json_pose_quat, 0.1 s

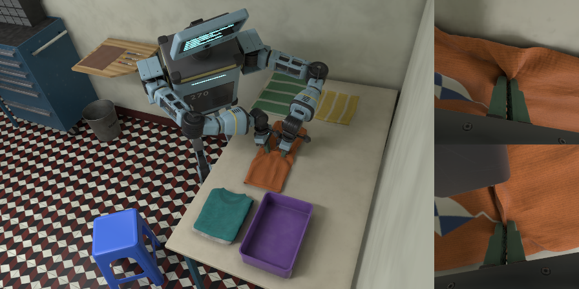R 402 184 810, 13 13 -98, 72 -69 0, 4. L 459 241 811, -13 -15 -98, 73 -68 0, 4. Base. Camera 1555 -263 2118, -70 12 -70, 30 94 -13
{"right": {"position": [0.402, 0.184, 0.810], "rotation": [0.035, -0.916, -0.390, -0.086], "gripper": 0.004}, "left": {"position": [0.459, 0.241, 0.811], "rotation": [0.040, 0.913, 0.396, -0.091], "gripper": 0.004}, "base": [0.000, 0.000, 0.000]}

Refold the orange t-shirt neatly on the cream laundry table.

{"right": {"position": [0.402, 0.184, 0.827], "rotation": [0.036, -0.916, -0.389, -0.086], "gripper": 0.005}, "left": {"position": [0.460, 0.242, 0.828], "gripper": 0.000}}
